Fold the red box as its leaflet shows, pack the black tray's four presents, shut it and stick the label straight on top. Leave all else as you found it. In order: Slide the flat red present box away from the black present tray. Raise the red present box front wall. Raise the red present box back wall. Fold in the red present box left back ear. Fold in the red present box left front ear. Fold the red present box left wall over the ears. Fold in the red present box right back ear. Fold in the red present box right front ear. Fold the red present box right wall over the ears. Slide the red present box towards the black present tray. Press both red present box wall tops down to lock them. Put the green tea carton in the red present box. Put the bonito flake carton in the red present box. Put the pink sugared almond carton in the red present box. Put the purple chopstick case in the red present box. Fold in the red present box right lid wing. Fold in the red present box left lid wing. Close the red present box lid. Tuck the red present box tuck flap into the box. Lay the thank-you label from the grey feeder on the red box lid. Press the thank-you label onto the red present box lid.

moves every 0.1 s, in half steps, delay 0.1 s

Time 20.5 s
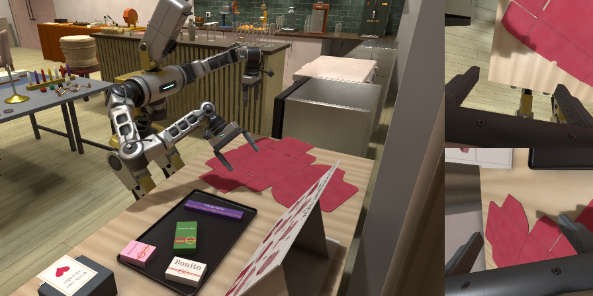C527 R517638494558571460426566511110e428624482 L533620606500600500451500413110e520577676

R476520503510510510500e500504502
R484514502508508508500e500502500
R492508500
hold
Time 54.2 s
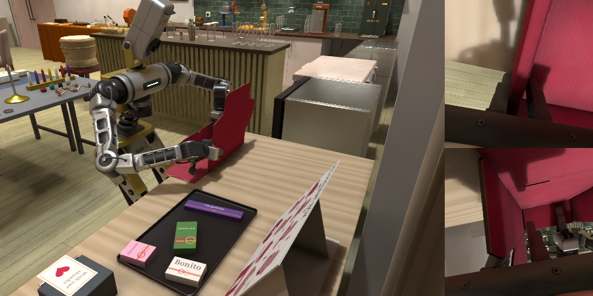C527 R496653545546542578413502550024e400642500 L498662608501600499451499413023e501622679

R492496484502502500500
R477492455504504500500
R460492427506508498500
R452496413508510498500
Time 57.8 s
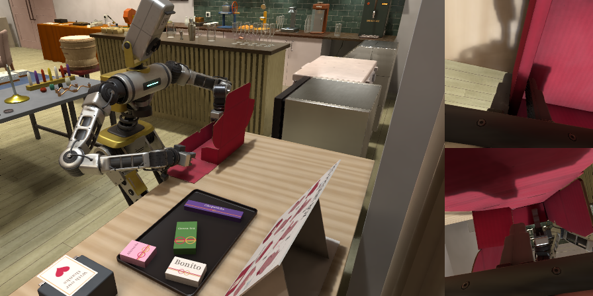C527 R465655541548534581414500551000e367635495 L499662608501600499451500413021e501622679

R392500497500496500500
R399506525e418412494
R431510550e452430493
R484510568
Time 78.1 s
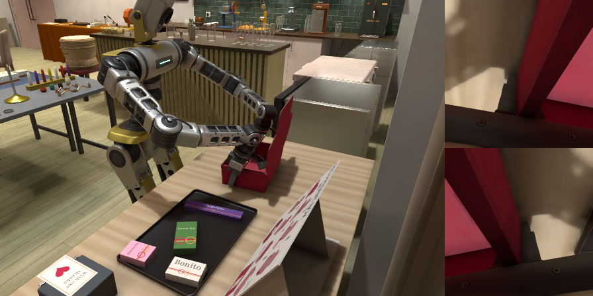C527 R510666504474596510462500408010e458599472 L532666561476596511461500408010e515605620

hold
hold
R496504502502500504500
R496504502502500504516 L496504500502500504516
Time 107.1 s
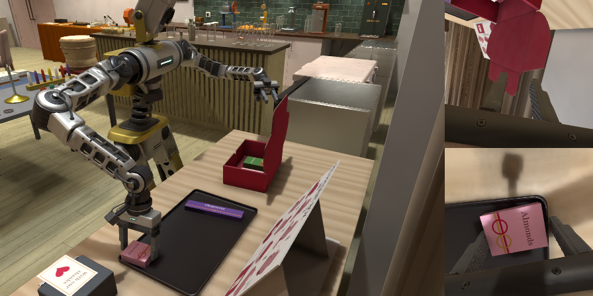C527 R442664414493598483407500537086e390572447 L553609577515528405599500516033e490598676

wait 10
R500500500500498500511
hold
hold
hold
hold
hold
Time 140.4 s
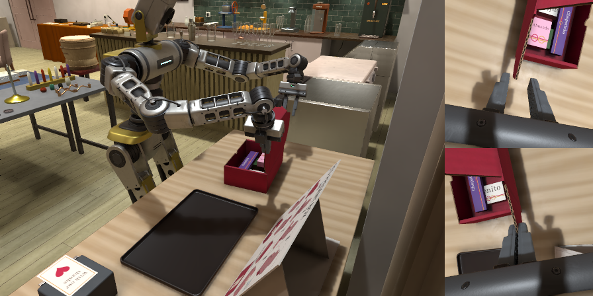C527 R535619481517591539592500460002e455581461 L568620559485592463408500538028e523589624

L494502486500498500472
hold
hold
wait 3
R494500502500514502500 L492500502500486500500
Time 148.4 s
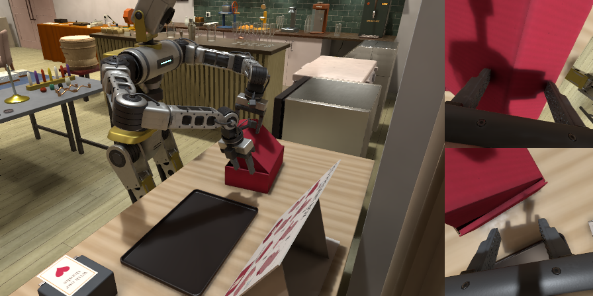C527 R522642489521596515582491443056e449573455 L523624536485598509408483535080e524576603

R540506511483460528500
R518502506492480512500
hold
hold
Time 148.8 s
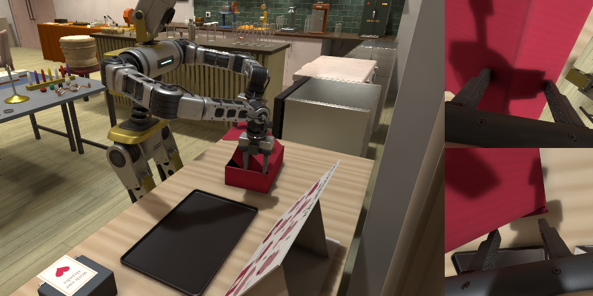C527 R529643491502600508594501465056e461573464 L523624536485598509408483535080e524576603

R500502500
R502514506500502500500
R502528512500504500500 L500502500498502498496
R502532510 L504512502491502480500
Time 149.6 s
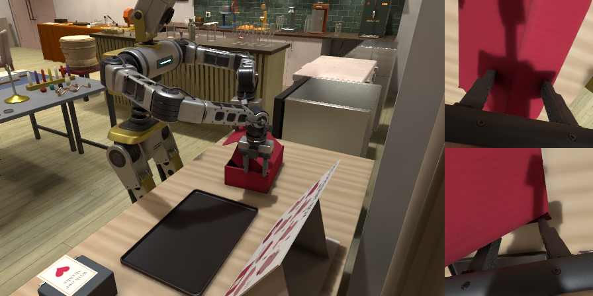C527 R529648493503600508593500463055e462576465 L524629537521598494409522536059e525577611

L512526496477500443492
L512524496479500447500
L512520496481500452492
L512516496483500460493
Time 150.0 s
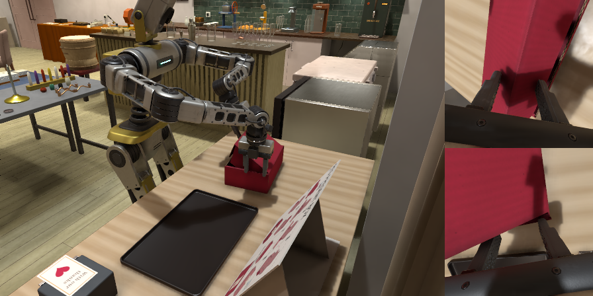C527 R529648493503600508593500463055e461576465 L525633536553583481423556531044e524581612

L510516498487500466497e496514490
L504522500489500474500
L500526500493498480500
L496528502498498492500
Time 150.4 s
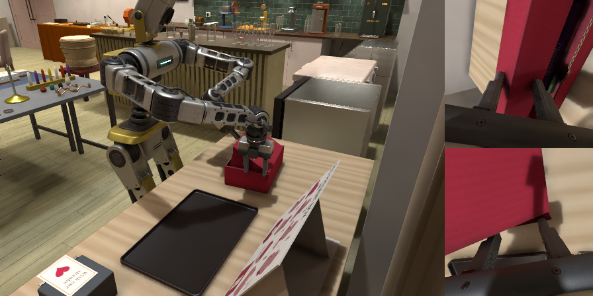C527 R529648493503600508593500463055e461576465 L525636536569567473438574524042e523584611

L494526502504500504514
L492520504509500520500
L490514504513498532522
L488514506517498536500
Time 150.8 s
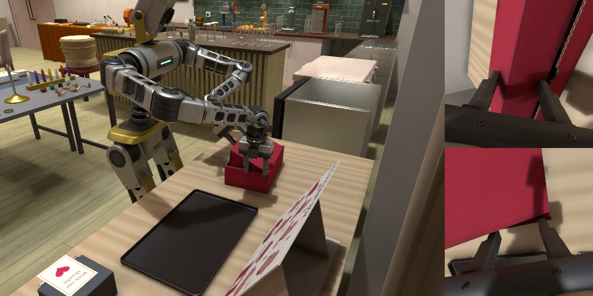C527 R529648493503600508593500463055e461576465 L522640537563574477431567527068e523586611

L484516508517500536504
L484520508515500534500
R498516500498500502500 L484522506515500534497
L488524504513500530500e500498500
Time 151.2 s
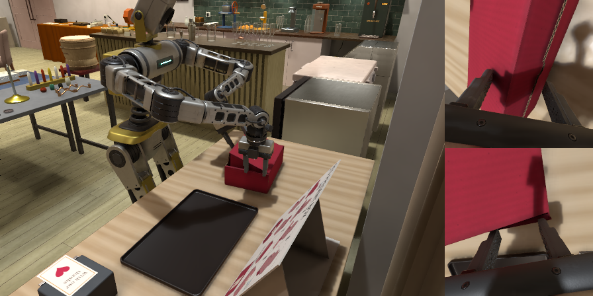C527 R529648493503600508593500463055e461576465 L519644539543589485417546533072e523585613

L492524504511500526494
L496522502509500522500
L500522502508500518497
L502520500506500514500
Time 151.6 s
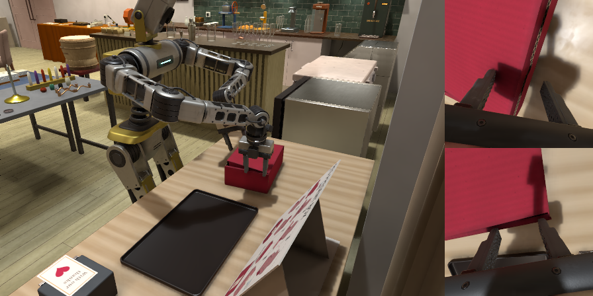C527 R529648493503600508593500463055e462575465 L518648539528595491411530535064e523586613

R498514500 L502516498504500510500
R498502500 L504510498502500506500
R498484498500500502496 L504502500502500502484
R490458490 L506480508
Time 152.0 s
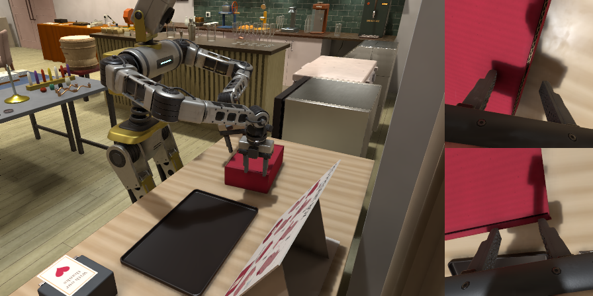C527 R529647493502600508593501463052e461575465 L518650539524597493410525536048e523586612

R481438478500500500486 L507458520502500500472
R467438471 L511436536500500500500
R459446471500500500493e459468465 L515432550500500500480
R463458475e463472471 L517438552
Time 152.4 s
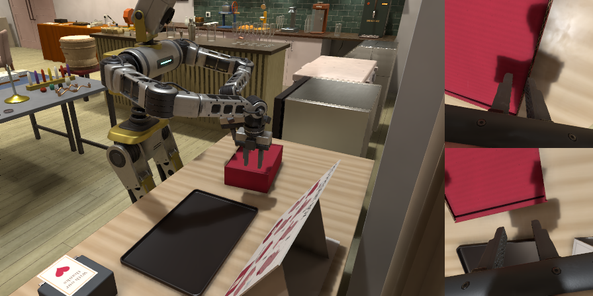C527 R524636488503600508593500463030e454569458 L520640545523597493410524536006e525580620

R472472483 L513450546
R484486490 L507472526
hold
hold
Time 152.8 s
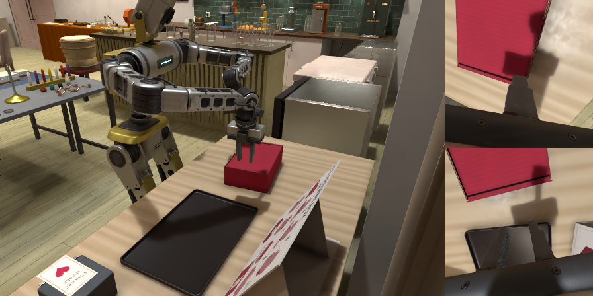C527 R519630485503600508593500463031e451566456 L522631552523597493410524536000e525577626

L502502500
B499500499
B491500489
B478501472
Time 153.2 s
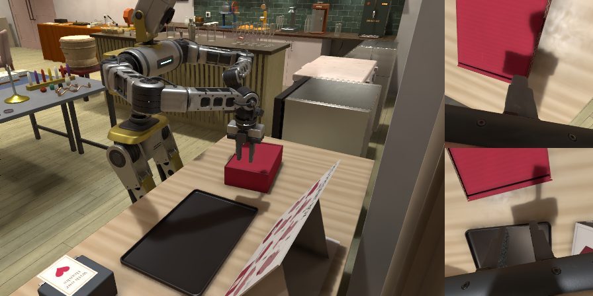C527 R517630484502600508593501462031e448566456 L521632552523597493410524537000e525577626

R496500498 L496498498 B467501458
R494498498 B464501455
B473501466
B488501485
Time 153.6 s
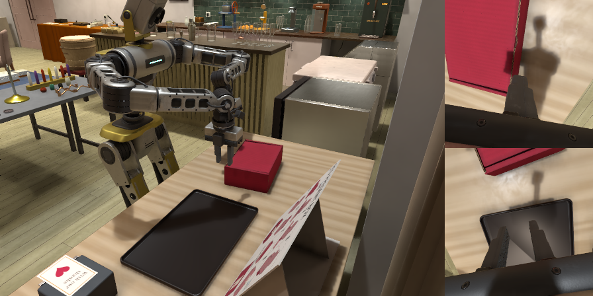C527 R493630479504600507587500451031e422566459 L505631546523597490415525547000e518577618

R508502502 L506504502
hold
R500500500
L496498500
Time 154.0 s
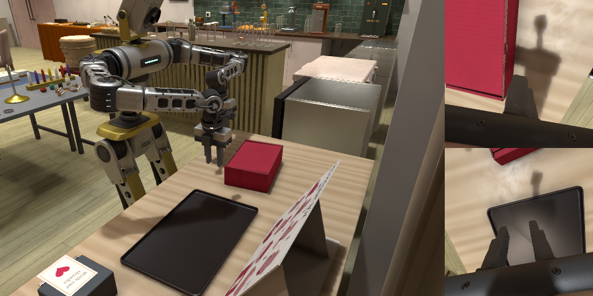C527 R493630479503600507587501451031e422566459 L505631546522597490415524547000e518577619

hold
hold
hold
R479498475494500490500
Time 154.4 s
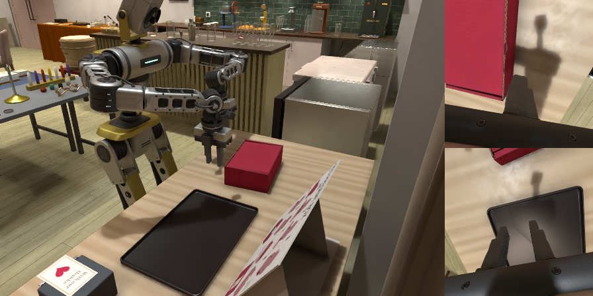C527 R493630479503600507587501451031e422566459 L505631546522597490415524547000e518577619

R461494447487500480500
R442492425483502472500
R436490418483502468500
R432492416481502468500
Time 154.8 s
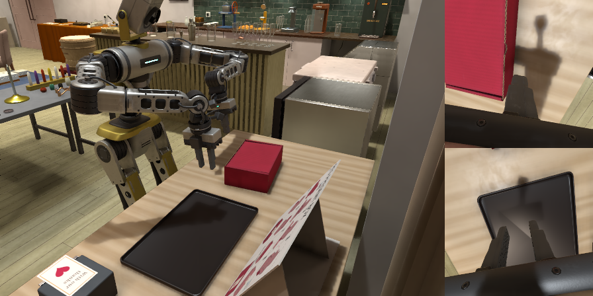C527 R483629465522598497585479452031e400566453 L505631546522597490415524547000e518577619

R432494416479502469500
R430496416479500469500
R428496416481500468500
R426498416481502468500
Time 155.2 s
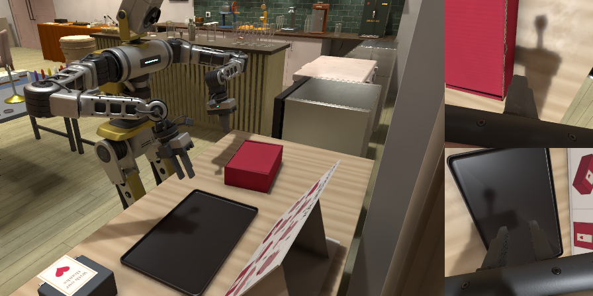C527 R470627449542590484578456455031e373567454 L505631546522597490415524547000e518577619

R424500418481502468500
R422502422481502468500
R422502424479502469500
R420506426479502469500e425492546
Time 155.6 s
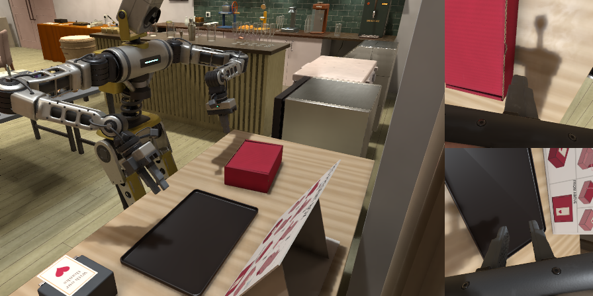C527 R452627430563572470562431463031e351565463 L505631546522597490415524547000e518577619

R420508430481502470500e441494540
R435506446487502476500e465494527
R453504461490502482500e484488514
R461504467490502486500e498476504
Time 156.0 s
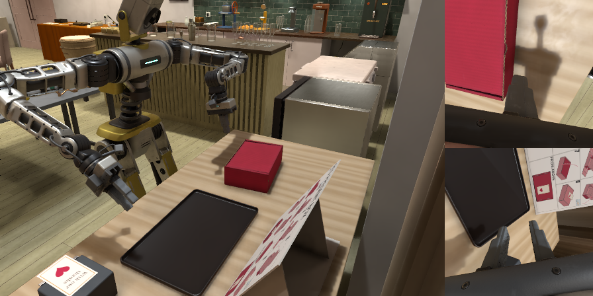C527 R439629419573558463549418470031e342563469 L505631546522597490415524547000e518577619

R459504467492502486500e504468500
R445506459490502482500
R427512446485502476500
R413512442483502472500
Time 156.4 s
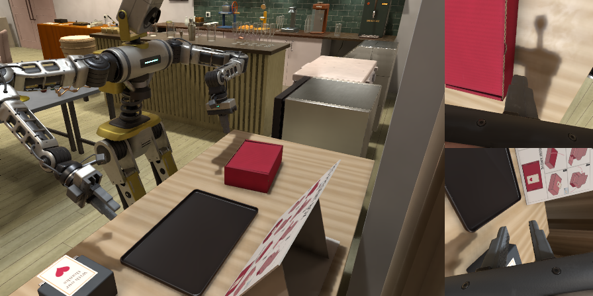C527 R426631409580543458537410478031e343558468 L505631546522597490415524547000e518577619

R409514444481502472500
R407514446481502472500
R407516448481502472500
R415518454483502476500
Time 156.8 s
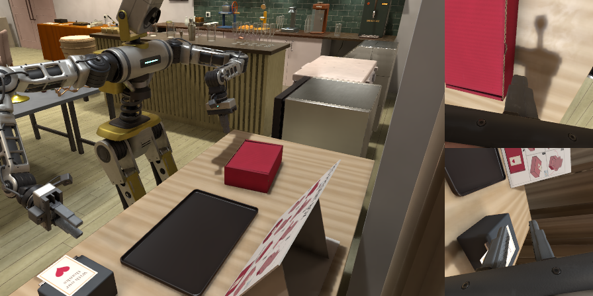C527 R408634399585523453520403488031e349564464 L505631546522597490415524547000e518577619

R429520462487502480500
R453526473492502486500
R476530487494502492500
R490524494
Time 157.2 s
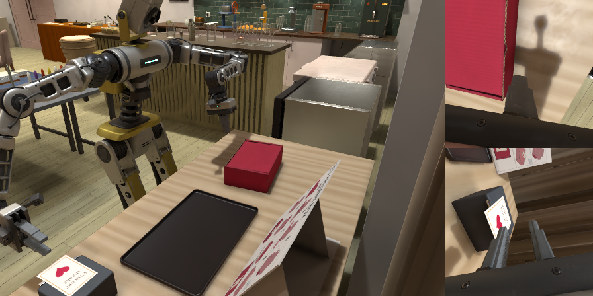C527 R395639391587508451507400496031e359577459 L505631546522597490415524547000e518577619

R496512498500502498500
hold
hold
hold
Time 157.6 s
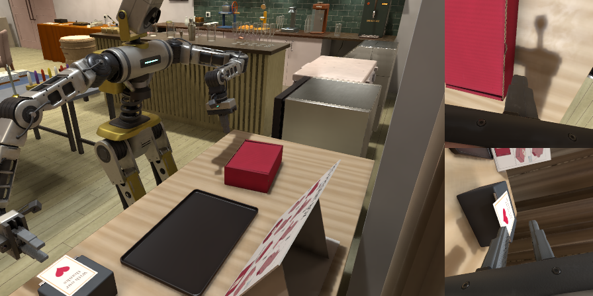C527 R394641391587507451506400496031e360579459 L505631546522597490415524547000e518577619

hold
R498522504
R498542504500502500500
R510540498
R522522487
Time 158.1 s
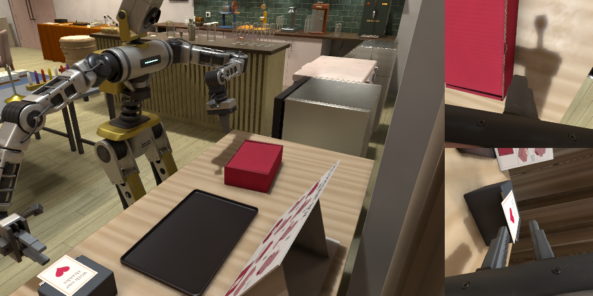C527 R394646392586507450506400496031e364586460 L505631546522597490415524547000e518577619

R528510483
R526506485
R518502490
R508500494500500500470
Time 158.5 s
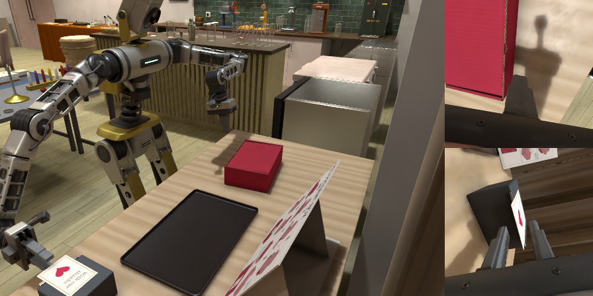C527 R400649389586507450506400496031e366589460 L505631546522597490415524547000e518577619

R504498498
R502496500
R500494500
R500496500
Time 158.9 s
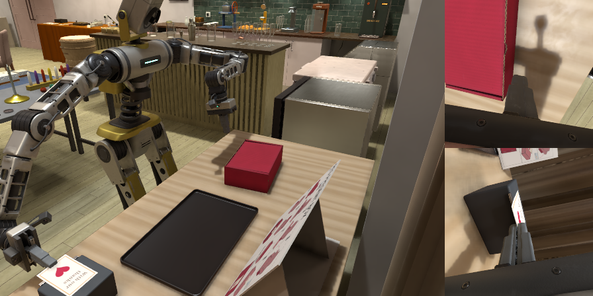C527 R400648388586507450506400496000e366588459 L505631546522597490415524547000e518577619

hold
hold
hold
R500490500 L528496495500498500500
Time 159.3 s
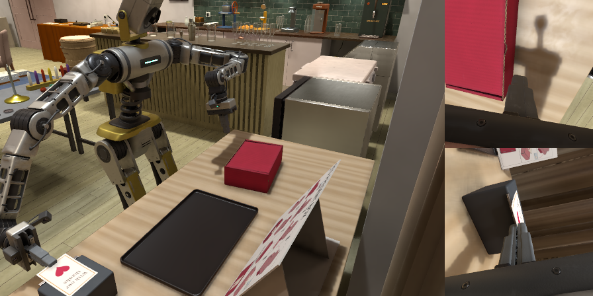C527 R400648388586507450506400496000e366588459 L505631546522597490415524548000e518577619

R500478500 L558494491500496500500
R500460500 L582490488498494500500
R504444500 L592488488498492500500
R532434499 L596488486498492500500
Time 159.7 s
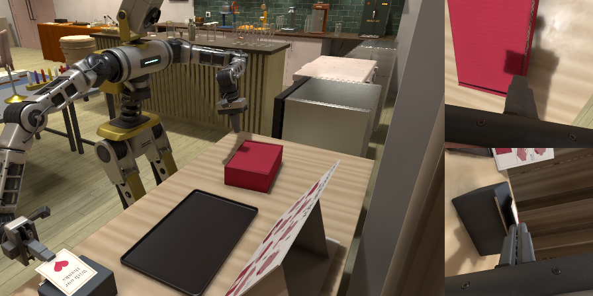C527 R401638388586507450506400496000e361578459 L523629543523597491413524543000e518575620

R566438496500498500500 L598488484498492500500
R592458494 L596488484498492500500
R604476491500498500500 L594488484498492500500
R612486491500498500500 L586490486500494500500e499484472
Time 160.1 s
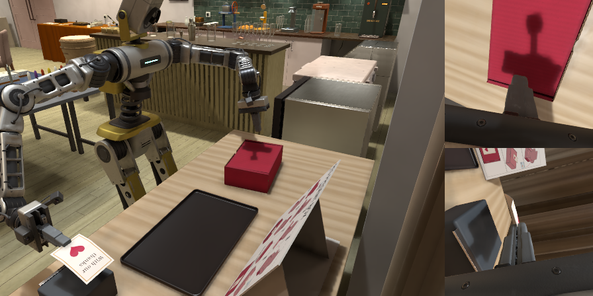C527 R421630387587507451506400496000e358572459 L543627540522597491410524538000e518574617

R612486491500498500500 L570492488500494500500
R612486497500498500500 L540494495
R610486503500498500500 L512498498
R608488515500498500500
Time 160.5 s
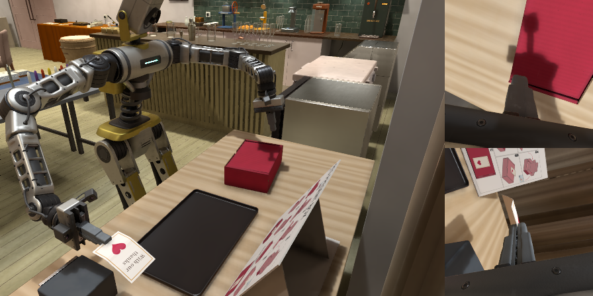C527 R442627386587507452506400497000e365574457 L551626539522597492410524536000e518572613

R607488525500498500500
R605490531500498500500 L500500500
R607488533
R607490533500498500500e550512491
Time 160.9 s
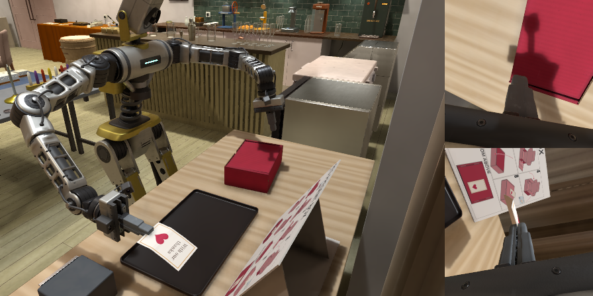C527 R468625394588507453506400497000e372577455 L550626539523597491410524536000e518572613

R605490535e556510491
R601492545500498500500
R595494556
R590496564500498500500
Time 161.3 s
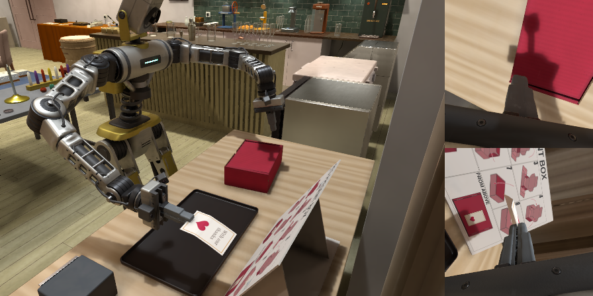C527 R489623404589507454506400497000e383580454 L551626539523597491410524536000e518572613

R588496570
R586496572500498500500
R586496572500496500500e562508502
R582498574
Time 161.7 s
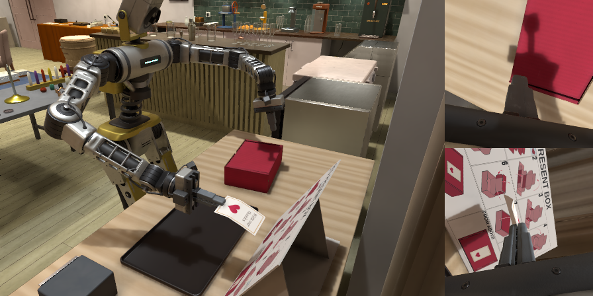C527 R505622418590507456506400497000e395583454 L550626539523597492410524536000e518572613

R576500580
R566502588500498500500
R558504595
R553506599500498500500
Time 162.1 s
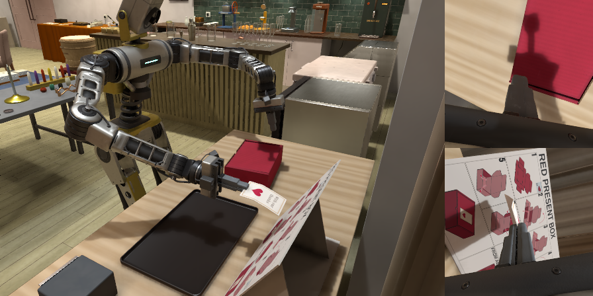C527 R520623436590507457506400497000e407585457 L550626539523597491410524536000e518572613

R553506599
R551506599500498500500
R547506603
R533508605500498500500
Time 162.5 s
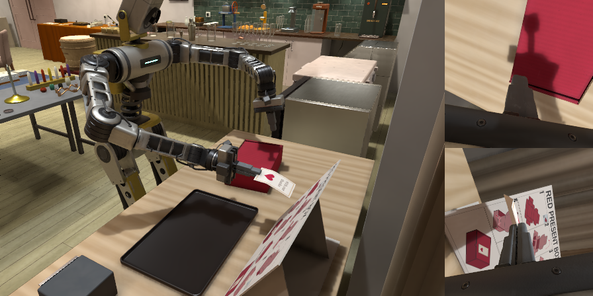C527 R531624461591507458506400497000e418589462 L550626539523597491410524536000e518572613

R521510608500498500500e545514529
R513512610500496500500
R511512612
R507516612500498500500
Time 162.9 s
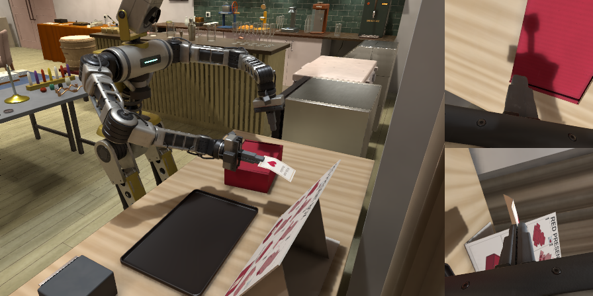C527 R533627484591507460507400497000e427593469 L550626539523597491410524536000e518572613

R505514610500498500500
R493516610
R479516609500498500500e529528541
R469518607500496500500
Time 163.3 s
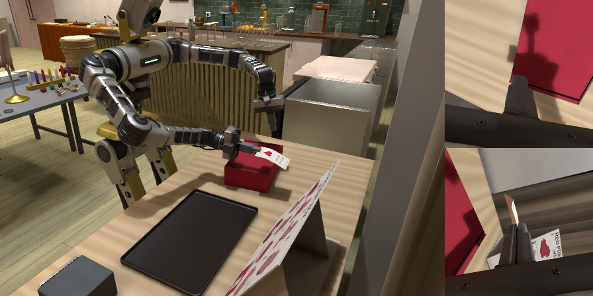C527 R532630505592507461507400497000e434600478 L550626539523597492410524536000e518572613

R467518603
R468518591
R474514577
R481512558500498500500
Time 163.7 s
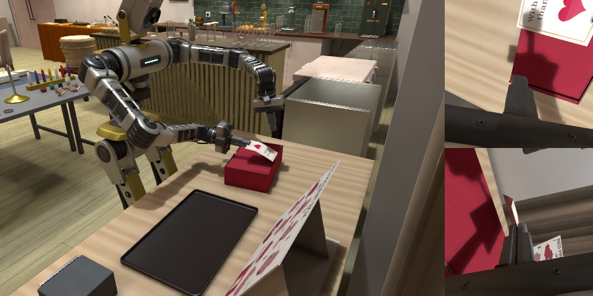C527 R524634526592507463507400497000e437607487 L550626539523597491410524536000e518572613

R487508540
R493504520
hold
R500500500
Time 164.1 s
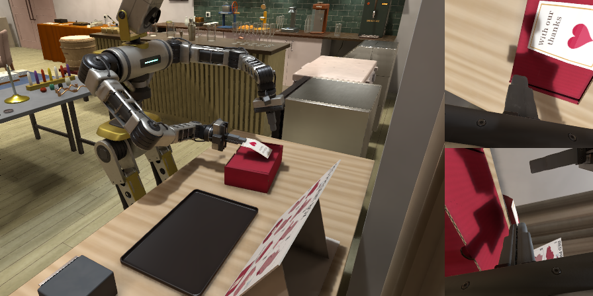C527 R523634530593507463507400497000e438609490 L550626539523597491410524536000e518572613

hold
R500502500 L500502498
R496510500 L494512486
R492518502 L485522470
